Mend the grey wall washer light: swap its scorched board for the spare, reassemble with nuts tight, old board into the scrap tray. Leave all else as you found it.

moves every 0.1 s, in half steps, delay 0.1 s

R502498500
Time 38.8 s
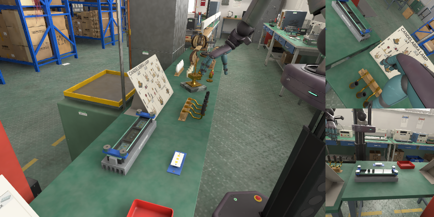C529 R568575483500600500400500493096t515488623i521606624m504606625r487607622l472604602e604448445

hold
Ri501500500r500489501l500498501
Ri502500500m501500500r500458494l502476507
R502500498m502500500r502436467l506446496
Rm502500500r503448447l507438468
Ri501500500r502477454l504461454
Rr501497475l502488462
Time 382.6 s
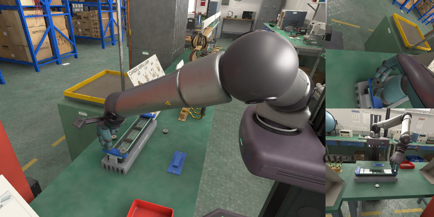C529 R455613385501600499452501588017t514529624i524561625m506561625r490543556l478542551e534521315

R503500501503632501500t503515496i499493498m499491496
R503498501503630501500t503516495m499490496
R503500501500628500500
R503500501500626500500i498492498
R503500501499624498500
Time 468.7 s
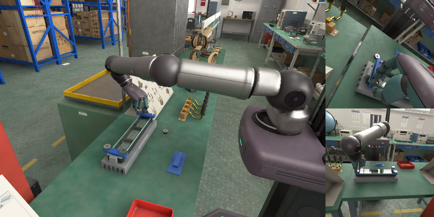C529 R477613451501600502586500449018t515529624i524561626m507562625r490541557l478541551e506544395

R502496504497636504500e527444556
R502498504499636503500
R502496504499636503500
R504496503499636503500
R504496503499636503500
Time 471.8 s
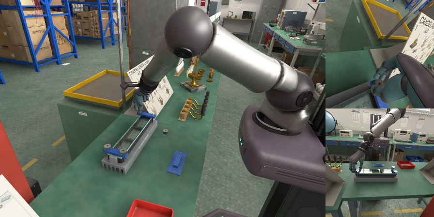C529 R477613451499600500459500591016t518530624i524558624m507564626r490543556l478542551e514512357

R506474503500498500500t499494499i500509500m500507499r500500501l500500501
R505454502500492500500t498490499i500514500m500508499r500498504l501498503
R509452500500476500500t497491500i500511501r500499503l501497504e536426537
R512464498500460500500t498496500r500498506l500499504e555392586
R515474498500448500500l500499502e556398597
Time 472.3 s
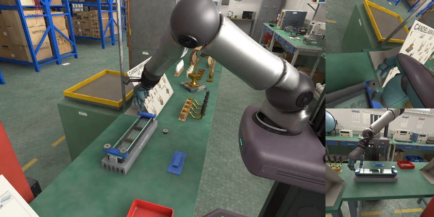C529 R478607451500600500452500588039t516519624i524573625m506573625r490542559l479540554e517507358

R518480495500440500500r500500504l500500502e535440567
R518488492500426500500r500500502e517474552
R520494491500412500500r500500502l500500502
R524496494501398502500r500500502
R527498492501390502500r500500502l501500502
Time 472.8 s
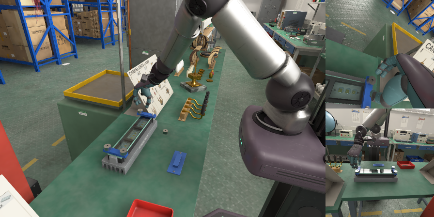C529 R481604449500600500415501553038t516520624i524573626m506574625r490541564l478539557e524494374

R529500491499384503500
R531502490498382501500
R531502490497382499500l500500501
R533502489497382499500
R533504489499382498500
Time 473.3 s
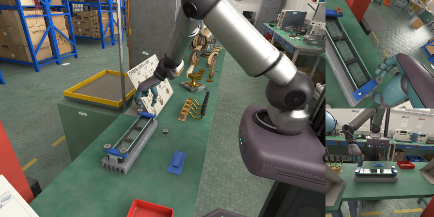C529 R486604447500600500404500472038t516520624i524573626m506574625r490541566l479539559e524496391

R533504489499382498500
R533504489499382498500
R533502489498382497500
R533502489498382497500
R533502489498382497500
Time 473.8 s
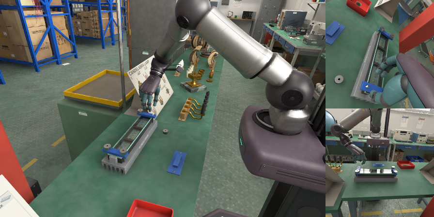C529 R492605445499600500459500409038t516520624i524573626m506574625r490541566l479539560e522504401

R533504489499382498500
R531502490501382497500
R530502488501382497500e470528455
R528502489501382497500e472520438
R528502489501382497500
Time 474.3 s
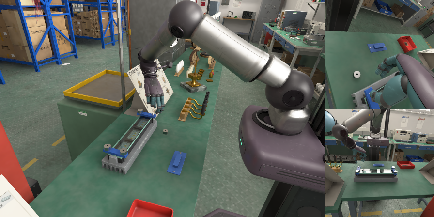C529 R498606442499600500543500410038t516520624i524573626m506574625r490541566l479539560e517510399

R528500489501382497500e483500416
R530500488503382496500e479510388
R530502488503382496500e477526360
R530502488503382498500e483538338
R528502489503382498500e493548330
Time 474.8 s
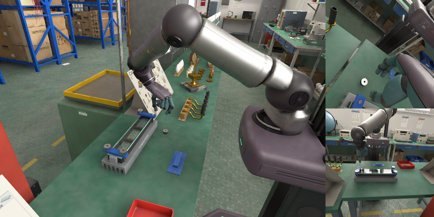C529 R504607439499600499597501474038t516520624i524573626m506574625r490541566l479539560e513512379

R529514491503386498500e504560333
R527534492503392498500e509578347
R520560496503420498500e504582392
R513580499503450498500e496574443
R508586502
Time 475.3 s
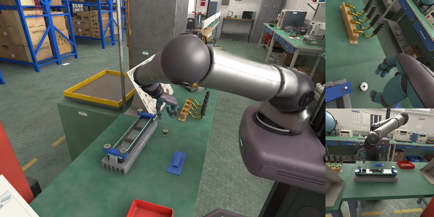C529 R509614437499600500589501546038t515520624i524573626m506574625r490541566l479539560e513524347

R505578502
R504552503
R503526501
hold
hold
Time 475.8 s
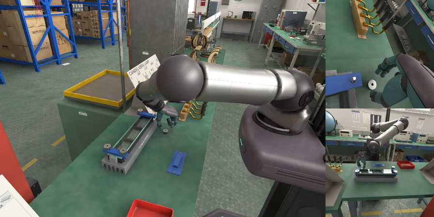C529 R509626437500600501586500551038t515520624i524573626m506574625r490541566l479539560e511533346

hold
R501512502
R501524502
R501532502498498501500
R501532502
hold
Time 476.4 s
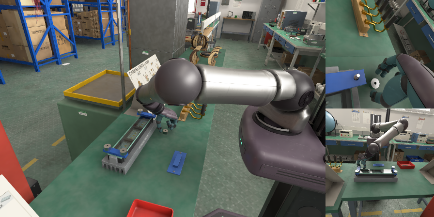C529 R509631437500600500586500552038t515520624i524573626m506574625r490541566l479539560e510536346

R503510501
hold
hold
hold
Rt500504501i500494500m500496501
hold
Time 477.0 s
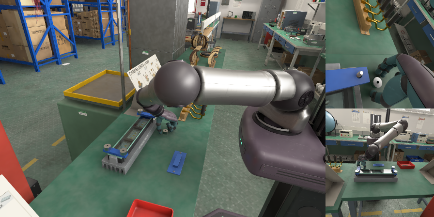C529 R509633437500600500585500552038t516520624i524573626m506574625r490541566l479539560e510537347

Ri500494499m500495500
Rt499505500i500494500m500494500
Rt499505500i500495500m500494500
Rt500505500i500496500m500495500
Rt500505500i500494500m500494500
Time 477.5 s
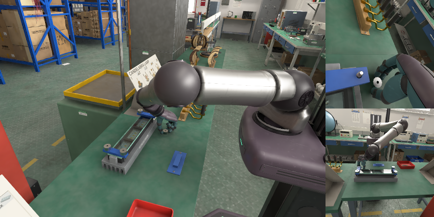C529 R509633437500600500585500552022t515527625i524564626m506565626r490541566l479539560e510537347

Rt500501500i500499500m500494500
Rm500494500
Rt501509498i499496499m500498499r500500499
Rt501516496i499493498m500496497r500500497l500500497
Rt501514496i499495498m500497497l501500497
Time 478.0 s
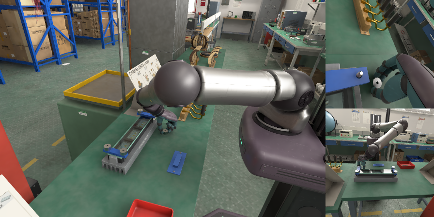C529 R509632437500600500585500552019t515528625i524562626m507561626r490541566l479539560e510537347

R501498502t501513496i499494498m499495497r500500497
R501484502t501513496i499493498r500500497l501501498
R501464502l501500498
R504436503500494500500t501512497m500494498r500500497l500500498
R504416503500484500500r500500497l500500498
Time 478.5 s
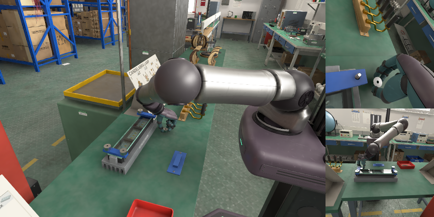C529 R509629437500600500585500552017t515530624i524562626m506562625r490541561l479540555e510536347

R503412505500458500500e531442460
R502420508500430500500r500501497l500501498e539446446
R503438510500410500500e544434455
R500452512500402500500t501514496i498492497m500493497l500501498e544418476
R484460516502400499500t501516495i498491497r499501499e539410504
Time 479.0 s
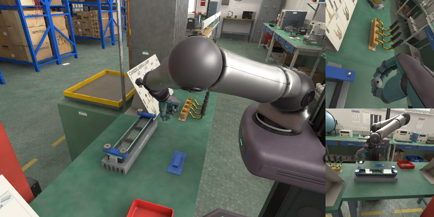C529 R509613439500600499556501583017t515530624i524562626m506562625r490541557l479541552e516523339

R464466522502402499500t501518495i498490497m500492497l500501499e534396541
R439470529503414501500r499501499e526404568
R425478534501430502500r500501499e516422583
R431496532501450502500e502454574
R450512521501468502500e493480557
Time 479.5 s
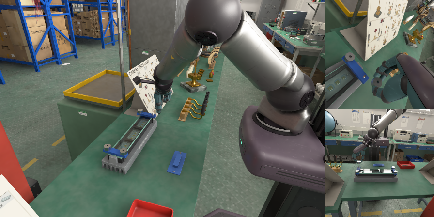C529 R498607444500600499496501600017t515530625i524562626m507562625r490542556l478542551e523503348

R474516510e492494534
hold
R499502503t502512497i499493498m499494498
hold
hold
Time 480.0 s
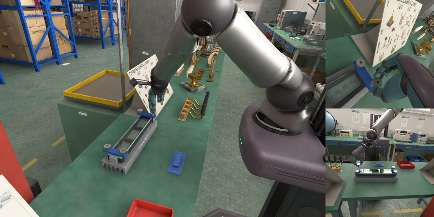C529 R493609446500600500486500599017t515530625i524562626m506562626r490543556l478542551e522501355

Rt501513496
R503502501
R503508501
R503514501
R502518499
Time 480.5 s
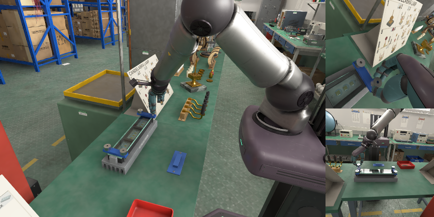C529 R493610446500600500486500599017t515530624i524562626m506561626r490543556l478542551e522501355

R502516499
hold
hold
hold
R504502503499538498500
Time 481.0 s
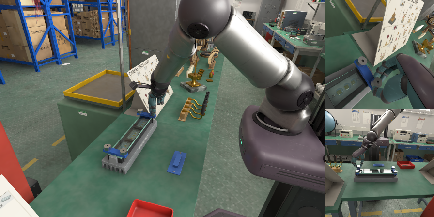C529 R493612446500600500486500599017t515530624i524562626m506562626r490543556l478542551e521502356

R503500501499578498500
R500500500500610500500t501515496i498493497m500495497e453670414
R500498500502626499500t501517495i498492497m500494497
R503500501502634499500t502518495i498491497m500493497
R503500501501638497500m500492497
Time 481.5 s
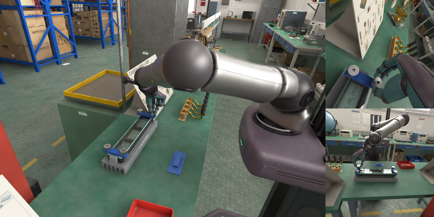C529 R493613446499600499548501588017t513530624i524561625m506562625r490543556l478542551e514525344

R503500501499640498500
R503498501499640498500
R503498501500640500500
R503500501500638500500
R504500503498638501500
